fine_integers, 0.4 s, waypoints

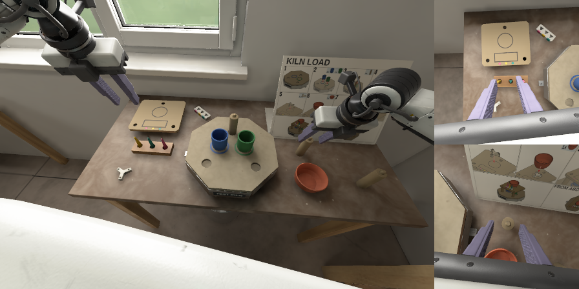R 542 -217 106, 34 5 -94, 14 -99 0, 56. L 452 349 237, 30 8 -95, 26 -97 0, 42. Base. Camera 142 16 523, 59 13 -80, 22 -98 0
54231,-21698,10611,-30639,-2134,-5375,5634,45207,34893,23739,-30341,-3998,-4800,4222,0,0,0

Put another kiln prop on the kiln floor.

56207,-21405,5189,-30633,-2141,-5387,5634,45224,34870,23739,-30342,-3994,-4801,4222,1,0,3
